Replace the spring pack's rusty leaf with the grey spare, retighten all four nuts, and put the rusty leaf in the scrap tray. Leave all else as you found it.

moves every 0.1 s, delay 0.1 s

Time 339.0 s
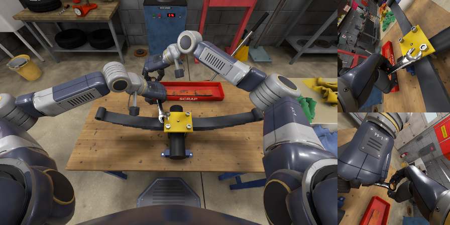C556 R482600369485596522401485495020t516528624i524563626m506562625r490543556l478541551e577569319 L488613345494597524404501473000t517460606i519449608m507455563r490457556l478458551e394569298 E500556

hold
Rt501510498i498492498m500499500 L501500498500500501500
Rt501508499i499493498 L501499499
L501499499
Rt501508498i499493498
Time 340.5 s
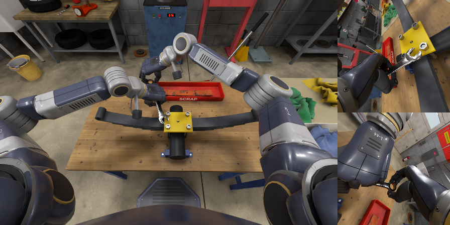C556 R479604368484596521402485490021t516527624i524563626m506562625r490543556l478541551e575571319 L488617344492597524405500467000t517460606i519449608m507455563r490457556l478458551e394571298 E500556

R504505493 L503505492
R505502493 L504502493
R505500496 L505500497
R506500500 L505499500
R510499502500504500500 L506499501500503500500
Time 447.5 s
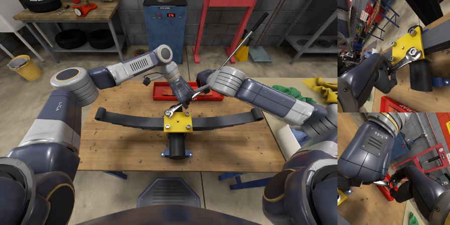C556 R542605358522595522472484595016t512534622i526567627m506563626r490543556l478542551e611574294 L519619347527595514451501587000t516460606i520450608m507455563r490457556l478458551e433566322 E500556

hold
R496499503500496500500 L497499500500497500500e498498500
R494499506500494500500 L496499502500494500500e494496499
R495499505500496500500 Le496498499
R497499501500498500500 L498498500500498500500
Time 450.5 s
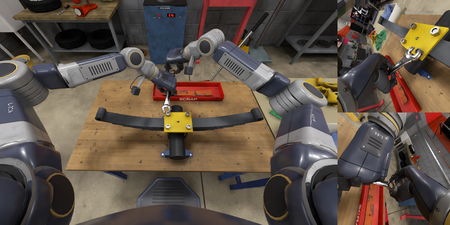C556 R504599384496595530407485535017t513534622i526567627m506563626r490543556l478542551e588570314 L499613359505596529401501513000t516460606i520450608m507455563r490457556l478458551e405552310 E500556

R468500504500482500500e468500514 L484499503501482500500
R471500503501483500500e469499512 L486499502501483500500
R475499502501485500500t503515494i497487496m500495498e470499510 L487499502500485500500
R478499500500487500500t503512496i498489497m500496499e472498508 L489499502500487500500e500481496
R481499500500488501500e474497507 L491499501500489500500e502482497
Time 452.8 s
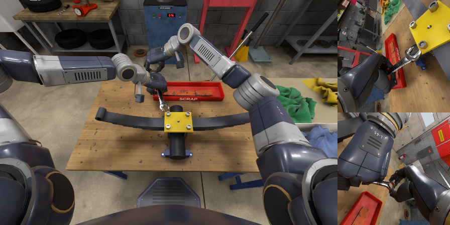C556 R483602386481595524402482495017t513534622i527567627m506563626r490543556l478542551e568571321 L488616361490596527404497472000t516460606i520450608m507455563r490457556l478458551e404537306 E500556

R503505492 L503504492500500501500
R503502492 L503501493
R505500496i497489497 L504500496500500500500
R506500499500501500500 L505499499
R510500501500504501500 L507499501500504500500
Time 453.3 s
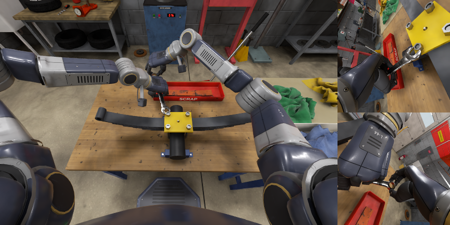C556 R485604384480595524402481495017t513534622i526567627m506563626r490543556l478542551e571574319 L490618359489596527404496472000t516460606i520450608m507455563r490457556l478458551e406536307 E500556

R515499501500507501500t503514495 L509499501500508500500e502511505
R517499501500508500500 L510499500500509500500
R517499499500509500500t503516495i497487497m500495498 L510499499500509500500
R517500498500509500500t503518493i497486496m500494497e516499495 L509499498500509500500
R516500498500508500500t504519493i497485496m500493497 L508499498500509500500
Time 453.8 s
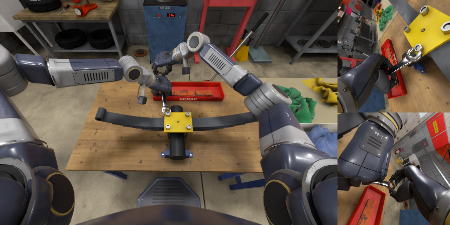C556 R494605385484595527403480511016t512534622i526568627m505563626r490543556l478542551e580576316 L495618359493596528401496488000t516460606i520450608m507455563r490457556l478458551e407543309 E500556

R510499497500506500500 L505499498500506500500
R504499496500503500500 L502499497500503500500
R502500495 L501500495
R501501494t503512496i497488497m501497499 L500500494
L500500495
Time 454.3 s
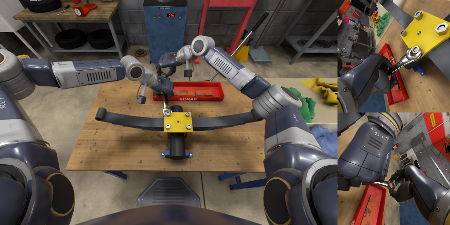C556 R497605383485595528403480516016t513534622i526568627m506563626r490543556l478542551e584576314 L496619358495596528400496494000t516460606i520450608m507455563r490457556l478458551e407546310 E500556

hold
R501499498
hold
hold
R501500497 L501499496
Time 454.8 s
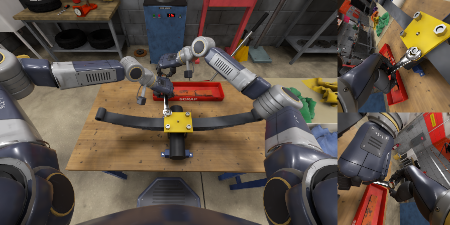C556 R497605383485595528403480516017t513534622i526568627m506563626r490543556l478542551e584576314 L496619357495596528400496494000t516460606i520450608m507455563r490457556l478458551e407545310 E500556

R503500495500501500500 L502499494501501500500
R508500495500505500500 L505500496501505500500
R513499497500508500500 L506500498500508500500
R509500498500505500500t503513496m500495498 L505499499
Rt503515495i497487497m500494498 L502499499
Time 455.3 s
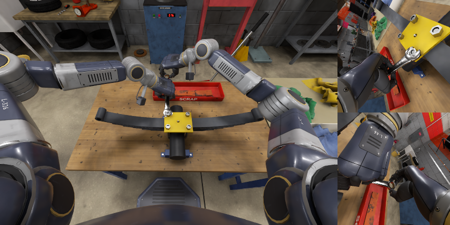C556 R501606382488595529405480524017t512534622i526568627m506563626r490543556l478542551e588577312 L498619356497596529400496502000t516460606i520450608m507455563r490457556l478458551e407548311 E500556

R500499498t503517494i497486496m499493497
Rt504518493i497485496m499492497
hold
Rt503511496i498488497m501496499
R504499498500503500500t503514495m501495498 L502499499500503500500
R511499497500507500500t503511496m501496498 L505499499500507500500e505508504
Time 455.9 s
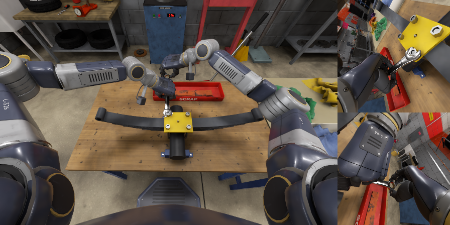C556 R501605382488595529405480524016t512534622i526568627m505563626r490543556l478542551e588577312 L498619356497596529400496502000t516460606i520450608m507455563r490457556l478458551e407548311 E500556

R512499497500507500500t503514495i497488497m500495498 L506499499500507500500e505508504
Rt504516494i497487496m500493497 Le504506503
Rt504518493i496485496m500492497
R500499498
hold
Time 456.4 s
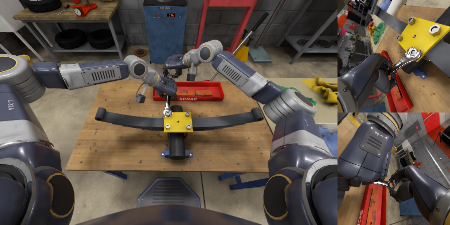C556 R505605382490595530407480532016t512534622i526568627m506563626r490543556l478542551e592577310 L500619357499596529401496510000t516460606i520450608m507455563r490457556l478458551e408550312 E500556

hold
R509499496500506500500 L504499498500506500500
R519499495500512500500e515495492 L509499498500512500500
R523500494500513500500 L511499498500514500500
R522499493500513500500 L511499497500514500500
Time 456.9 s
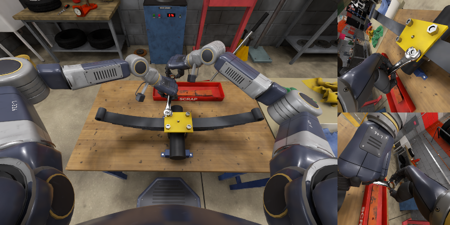C556 R510605381494595531411481542016t512535622i526568627m506563626r490543556l478542551e597575307 L503619356503596529402496521000t516460606i520450608m507455563r490457556l478458551e411555313 E500556

R521499491500514500500 L510499497500513500500e511510506
R519499491500513500500 L509499497500512500500e512508506
R511500494500508500500 L505499497500508500500e508505504
R503500497 Le504503502
R500499498500500499500t504514495i497486496m500494498
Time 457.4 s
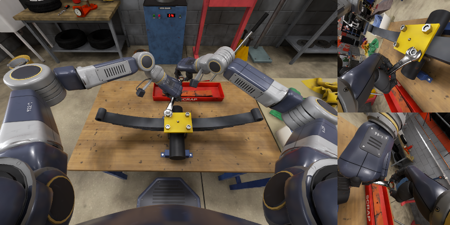C556 R519606378499595532422480559016t512535622i526568627m506563626r490543556l478542551e602576302 L507619356508596527409496541000t516460606i520450608m507455563r490457556l478458551e415559316 E500556

Rt504516494i497485496m500493498 L499499499
Rt503511497i498488497m500495499
Rt504512496m500495498
Rt504515495i497487496m500493497
Rt504517494i496486496 L499499499
Rt504518493i496485496m500492497
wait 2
R508499494500506500500 L503500497500506500500
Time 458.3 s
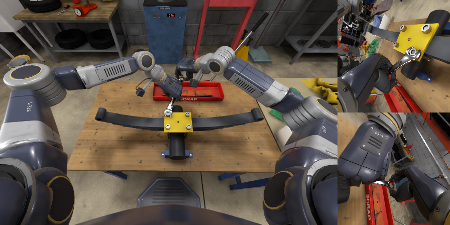C556 R519606378500595532422480559016t513535622i526568627m506563626r490543556l478542551e602576302 L507619356508596527409496540000t516460606i520450608m507455563r490457556l478458551e415559316 E500556

R516499490500511500500 L508500496500511500500
R520500487500513500500 L510500495500513500500t504487492i503513491e514505506
R520500486500514500500 L510499494500514500500t503488493i502511492e515505506
R518499485500514500500 L509499494501514500500e515504506
R516499486499513500500e507501493 L507500494500513500500e515503504
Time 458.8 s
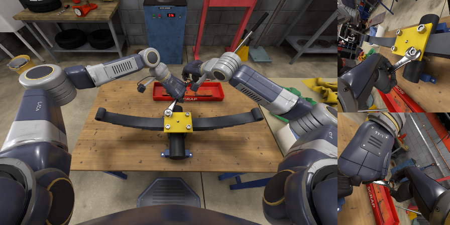C556 R529605372507595531438480576016t513535622i526568627m506563626r490543556l478542551e607578296 L512619354515596525421496561000t515460606i519450608m507455563r490457556l478458551e421561319 E500556

R509499491499508500500 L504499496500508500500i502510492
Lt503489494i502511492m500500499r500500499l501500499
R500499498t504515494i497486496m499493497 Lt503494497i501505496m500499497r500499498l500499498
Rt504517494i497484496m499492497 Lt502498499i500501499m500500499l500500499
Lm500501503r500501502l501501502
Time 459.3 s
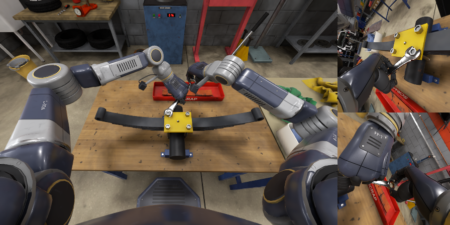C556 R532605370509595530444481580016t513535622i526568627m505563626r490543556l478542551e609578295 L513619353517596524426496567000t516460606i520449608m507454561r490456555l478457550e424561319 E500556

R501499497500501500500 L500499498500501500500m500501505r500502504l501502503
R506499492500506500500 L503499496500506500500t501498499m500501505r500502504l501502504
R512499486500511499500 L506500493500511500500r500501503
R515499482500513499500 L508500492500513500500m500500502
R515499481500513500500 L507500491500513500500t501499499
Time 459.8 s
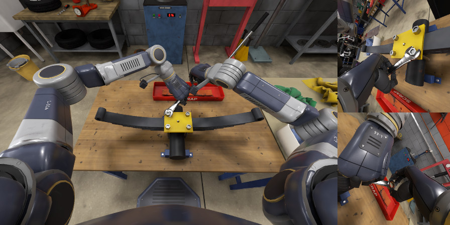C556 R536605367513595529453481586016t513535622i527568627m505563626r490543556l478542551e609578294 L515619351519596521434497575000t516460606i519449608m507456566r490458559l478460554e426562320 E500556

R513499480500513500500 L507500491500513500500m500500502r500500501
R511499481500513500500 L506500492500513500500l501500501e516498504
R508500487499508499500t503514494i495480494 L503500495500508500500e510498502
R505501491t503507497i493476493m501484493 L502499496
R504500492499501499500m501488494
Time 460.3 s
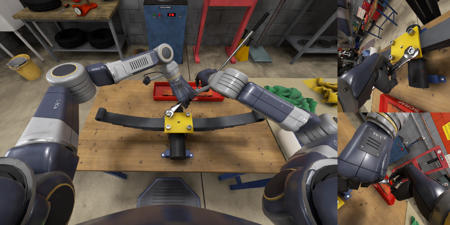C557 R541605359518595526471480593008t515545619i530577628m505558624r490543556l478542551e611581290 L519619347524596517450497586000t517460606i519449608m507456568r490458560l479460555e434563321 E500556

Rt502503500i492472493m501498499 Li501501499
Rt502502500m500498499
R504500496
Lt501498499i500501499
hold
L503498497
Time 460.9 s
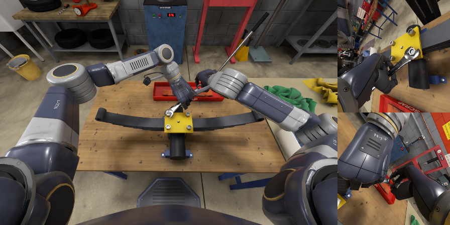C557 R541605359518595526471480594006t515546619i529579628m505554622r490543556l478542551e611581291 L519619347523596517450497586000t517460606i520449608m507456568r490458560l479460555e434563321 E500556

hold
Rt501503499
hold
Li500502499
R503501497499499499500 L500498498501499500500
R500501502499495499500 L499498500501495500500
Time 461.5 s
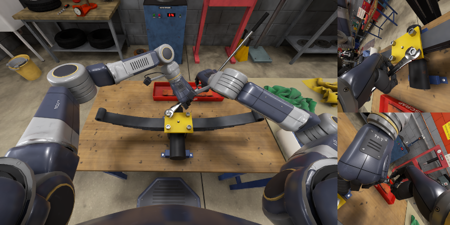C557 R541605359518595526470480593006t515546619i529579628m505554622r490543556l478542551e611581291 L519619347523596517449497586000t517461606i520449608m507456568r490458560l479460555e434563321 E500556

R497500506500493500500 L497499502500492500500t501497498
R494500509500492500500t502505498i493473494m501501501e501495503 L496499503500491500500t502492496i501507496
R493500509500492500500t502508497m501504502 L496498503500493500500t502487493i502511493m500500498r500500498l500499499
Rt502510496i494478495 L496498502500496500500m500500497l500500498
R497499501t501511495i495478495m500506503 Li502511493r500499497
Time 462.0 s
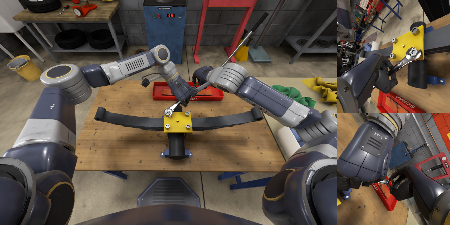C556 R538605364515595527459481589007t516541621i528574628m506550621r490543556l478542551e610579292 L517619350521596520438497579000t517459606i519450608m507456566r490458559l479459554e429563321 E500556

Lm500500497l500499498
Li502510493m500499498r499499498l500499498
Rt501510496i495480495m501506503 Lt502489493
Rt500505498i495482496m501508504 Li502509494
L498498499
Rt501507497i496481496 L497498499
Rt501510496i496480496m501507504 L497498499
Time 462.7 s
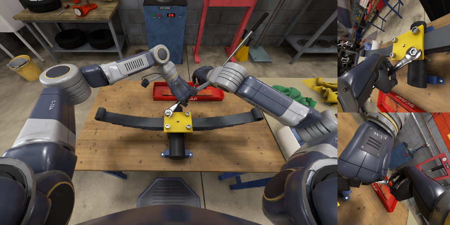C556 R538605364515595527459481589007t515541620i527574628m505551621r490543556l478542551e610579293 L517619350521596520438497579000t517459606i519450608m507455564r490457557l478459551e429563321 E500556

Rt501512495i496479495m501506503
Ri495479495 L498498499
hold
L501497500498500500500
L508496502495498499500
L511496502494497499500
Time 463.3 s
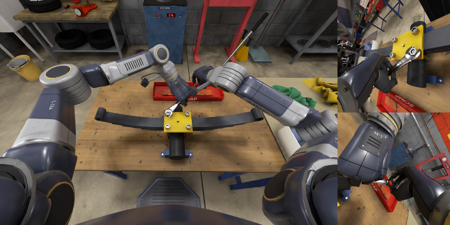C556 R538605364515595527459481589006t515542620i528574628m506551621r490543556l478542551e610579293 L517619351520596518438498578000t517459606i519450608m507455564r490457557l478459551e431564322 E500556

L506497500
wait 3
Rt501509496i496483497
Rt500504499i498494499m500502501
Rt500499500i500501500m500501500
Rt500498500i500502500m500502500
Rt500497500i500503499m500504500
Rt500496500i499503499m500505500
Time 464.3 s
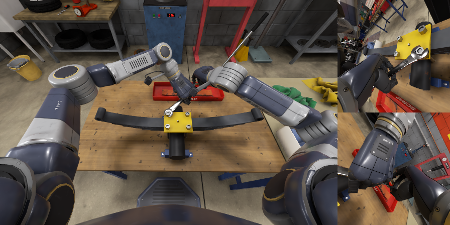C556 R538605364515595527459481589009t515541620i528577628m505552620r490543556l478542551e610579292 L520618351521597515436502577000t517459606i519450608m507455564r490457557l478459551e433564322 E500556

Rt500484503i498505498m501518503r500498503l500499501
Rt500483504i497501499m501523505r500498506l501498505 Li502509493
Rt500485503i497497499m501527505r500499505l500499504
Ri497493499m501523504r500500503l500499503
Rt500496501i498493499m501513502r500500502l501498503 Lt502488493i502510493
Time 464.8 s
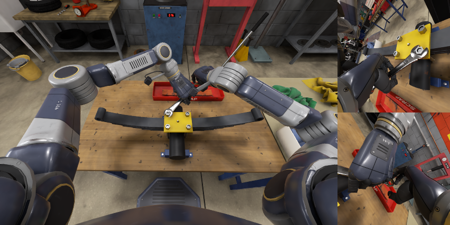C556 R538605364515595527459481589041t514523624i525579626m506577625r490541561l478540555e610579292 L520618351521597514436502577000t517459606i520450608m507455564r490457557l478459551e433564322 E500556

Ri499497500m500497501r500500502l501498503 Li502511492
Rm500491500r500500502
Rm500491500r500500502l500500502 Lm500500499r500499499
Rr500500502
Rr500500502
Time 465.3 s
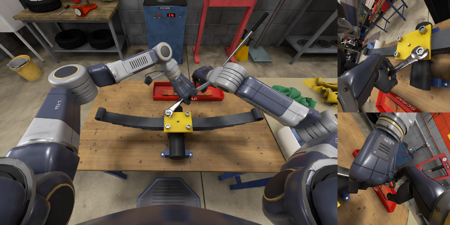C556 R538605364515595527459481589041t514520625i524575626m507576626r490541564l479538558e610579292 L520618351521597515436502577000t517459606i520450608m507455563r490457556l478459551e433564322 E500556

Rl500501501
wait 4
R498500499
hold
hold
R499499499
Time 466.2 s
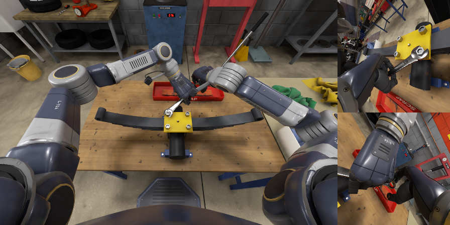C556 R538605364515595527459481589040t514520625i523575626m507575626r490541566l478539560e610579293 L520618351521597515436502577000t517459606i520450608m507455563r490457556l478459551e433564322 E500556

hold
R499499499500499500500
R497500501497497500500
R495500504495495500500
R495500503496496500500
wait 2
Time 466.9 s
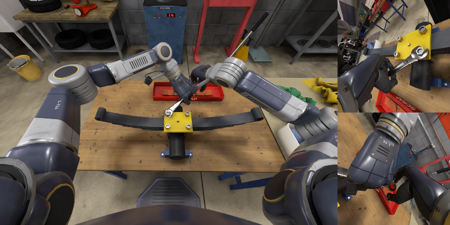C556 R536606366513596523454485588040t514520625i523575626m507575626r490541566l478539560e609577294 L520618351521597515436502577000t517459606i520450608m507455563r490457556l478459551e433564322 E500556

hold
hold
Rt501504500i500496500m500496500
Rt501505500i500494500m500494500
Rt500505500i500494500m500494500
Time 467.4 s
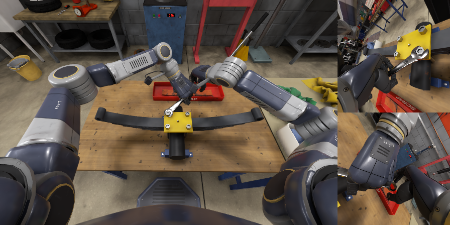C556 R536606366513596523454486588034t515522625i523571626m507572626r490541566l478539560e609578294 L520618351521597515436502577000t517459606i520450608m507455563r490457556l478459551e433564322 E500556

Rt500505500i500494500m500494500
Rt500505500i500494500m500494500
Rt500505500i500494500m500494500
Rt500502500i500494500m500499500
Rt500505499i500497499m499497499 Li502510493
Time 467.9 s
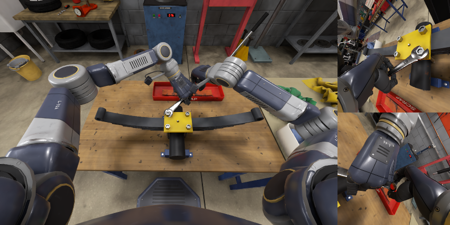C556 R536606366513596523454486588024t515526625i524564626m507565626r490541566l478539560e609578294 L520618351521597515436502577000t517459606i520450608m507455563r490457556l478459551e433564322 E500556

Rt501514496i499494498m499493497r500500498l501500498
Rt502522493i498491496m499490495r500500497
Rt502517495i499492497m500493497l501500497
Rt502517495i499490497m500492497r500500497
R499499499r500500497l501500497
hold
Rr500500497l500500498
